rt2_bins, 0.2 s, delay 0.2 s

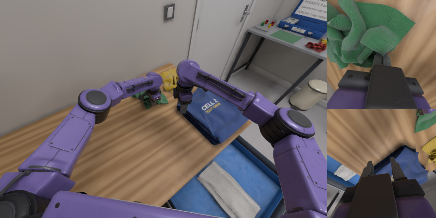R 543 -21 983, 0 0 -100, 97 25 0, 51. L 669 156 839, 11 10 -99, -74 -65 -15, 7. Base. Head 8 52. Camera 124 10 1488, 61 9 -79, 14 -99 0

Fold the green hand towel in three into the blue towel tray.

0 128 128 128 128 128 128 116 120 129 138 125 132 128 238 128 128 128 128 128
